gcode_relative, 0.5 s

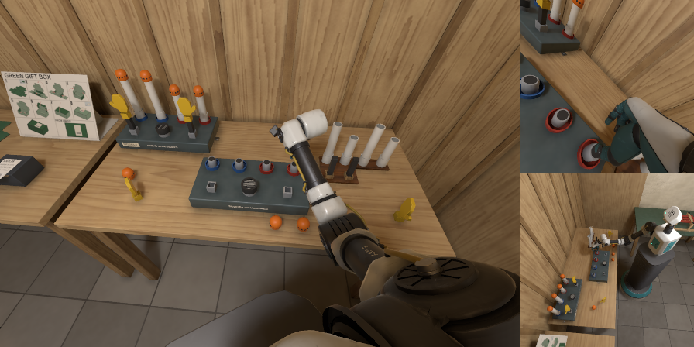R 575 -399 156, 1 0 -100, 96 -28 1, 24, tips 15 20 125, 15 74 126, 6 44 74, -10 40 66, -22 39 60. Base. Head -25 48. Camera 66 -38 721, 60 -28 -75, -42 -91 0

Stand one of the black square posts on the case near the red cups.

G91 G1 X-47.2 Y-100.1 Z-0.2 A-0.2 B-0.3 C-9.3 S22.9
M100 (thumb) 0.0 -1.1 0.6
M100 (index) 0.0 2.5 0.5
